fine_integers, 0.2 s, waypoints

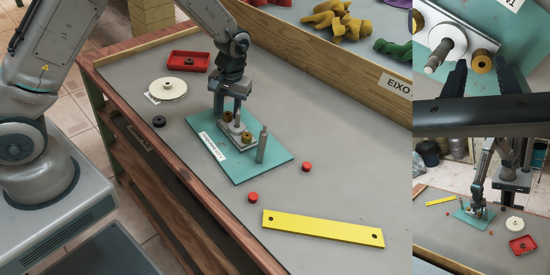R 553 -128 76, 1 0 -100, -34 94 -1, 37. Base. Camera 15 -579 661, 50 51 -70, 71 -70 0
55256,-12771,7593,-5379,30860,-87,3726,0,0,0

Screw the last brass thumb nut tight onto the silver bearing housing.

55231,-12776,7509,-7057,30508,-53,3653,2,0,6
